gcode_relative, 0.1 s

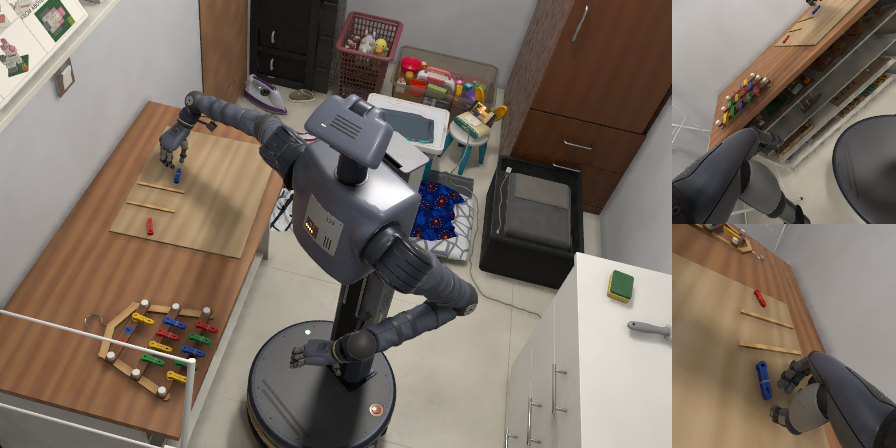R 112 -739 42, 1 0 -100, 99 12 1, 24, tips 15 27 125, 21 66 125, 4 66 125, -12 48 116, -21 39 60. L 199 137 35, 0 0 -100, -50 86 0, 96, tips 15 12 123, 21 -106 124, 4 -106 125, -13 -107 122, -28 -104 102. Base. Camera 870 747 1622, -49 -46 -74, -77 63 11

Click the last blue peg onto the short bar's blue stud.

T1 G91 G1 X-0.1 Y0.1 Z-3.3
